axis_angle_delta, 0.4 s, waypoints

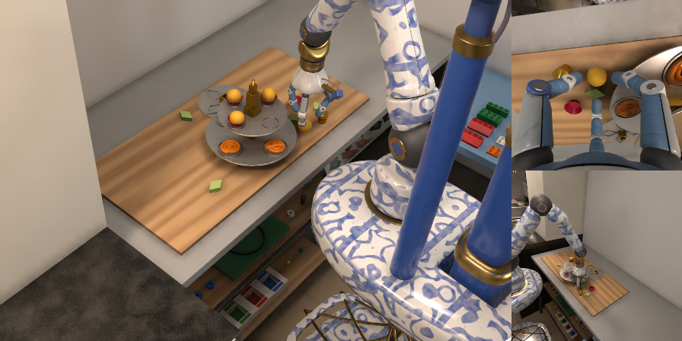R 433 -101 67, 0 0 -100, 50 87 0, 50, tips 0 -32 147, 28 16 146, -29 17 146. Base. Camera -419 944 1188, 50 -51 -71, -69 -72 4

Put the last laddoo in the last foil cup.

position: -0.1 0.0 -2.7; gripper: 4.3; thumb: 0.0 0.1 0.0; index: -0.1 0.0 0.0; middle: 0.1 0.0 0.0
base: 0.0 0.0 0.0
